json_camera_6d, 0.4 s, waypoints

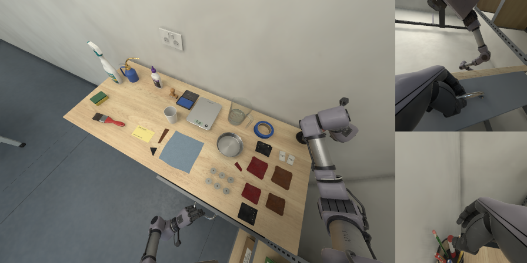R 636 -17 616, 34 -6 94, 81 52 -26, 30, tips 15 24 124, 22 69 126, 5 69 125, -11 40 67, -27 37 59. L 24 449 722, 90 -15 42, -19 73 66, 0, tips 14 -40 122, 21 -54 125, 5 -46 121, -12 -41 58, -27 -38 53. Base. Camera 895, 0 -44 -90
{"right": {"position": [0.636, -0.017, 0.616], "rotation": [0.476, -0.850, -0.225, 0.813, 0.523, -0.256], "gripper": 0.030, "thumb": [0.015, 0.024, 0.124], "index": [0.022, 0.069, 0.126], "middle": [0.005, 0.069, 0.125], "ring": [-0.011, 0.040, 0.067], "little": [-0.027, 0.037, 0.059]}, "left": {"position": [0.024, 0.449, 0.722], "rotation": [0.402, 0.673, -0.621, -0.192, 0.725, 0.661], "gripper": 0.000, "thumb": [0.014, -0.040, 0.122], "index": [0.021, -0.054, 0.125], "middle": [0.005, -0.046, 0.121], "ring": [-0.012, -0.041, 0.058], "little": [-0.027, -0.038, 0.053]}, "base": [0.000, 0.000, 0.000]}

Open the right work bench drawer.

{"right": {"position": [0.636, -0.017, 0.616], "rotation": [0.476, -0.850, -0.226, 0.813, 0.523, -0.256], "gripper": 0.030, "thumb": [0.015, 0.025, 0.124], "index": [0.023, 0.069, 0.126], "middle": [0.005, 0.069, 0.125], "ring": [-0.011, 0.040, 0.066], "little": [-0.027, 0.037, 0.059]}, "left": {"position": [-0.025, 0.528, 0.680], "rotation": [0.402, 0.673, -0.621, -0.192, 0.725, 0.661], "gripper": 0.000, "thumb": [0.021, -0.079, 0.100], "index": [0.019, -0.029, 0.113], "middle": [0.005, -0.033, 0.113], "ring": [-0.012, -0.042, 0.056], "little": [-0.027, -0.040, 0.051]}, "base": [0.000, 0.000, 0.000]}
